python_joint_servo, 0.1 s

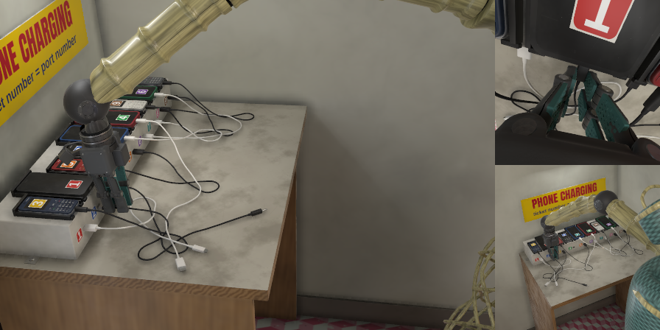R joints 112 4 10 56 -11 -62 25, 959 -196 56, -10 3 -99, -32 -95 1, 15. Torso joints 637. Base. Camera 825 929 802, -11 -85 -52, -99 15 -4
arm.servo_j([1.949, 0.068, 0.181, 0.985, -0.188, -1.081, 0.437])
arm.gripper.move(0.015)
torso.move(0.637)
base.move(0.000, 0.000, 0.000)

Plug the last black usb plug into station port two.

arm.servo_j([1.937, 0.067, 0.181, 0.960, -0.187, -1.094, 0.433])
arm.gripper.move(0.000)
